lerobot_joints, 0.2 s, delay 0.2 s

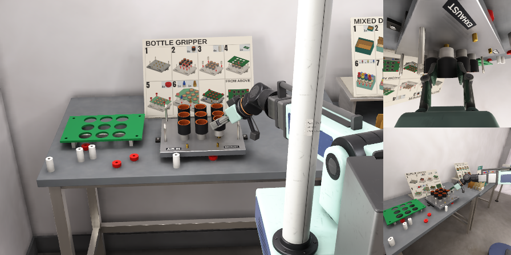R joints -15 79 47 47 37 -39 130, 703 258 99, 55 53 -64, -70 72 0, 42. Torso joints 698. Camera -847 385 923, 88 -2 -48, -4 -100 -3
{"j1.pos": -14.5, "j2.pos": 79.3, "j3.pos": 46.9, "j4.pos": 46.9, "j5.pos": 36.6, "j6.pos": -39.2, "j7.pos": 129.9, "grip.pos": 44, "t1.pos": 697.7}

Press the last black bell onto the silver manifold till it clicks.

{"j1.pos": -14.5, "j2.pos": 78.5, "j3.pos": 47.8, "j4.pos": 47.8, "j5.pos": 37.0, "j6.pos": -38.6, "j7.pos": 129.2, "grip.pos": 34, "t1.pos": 697.7}
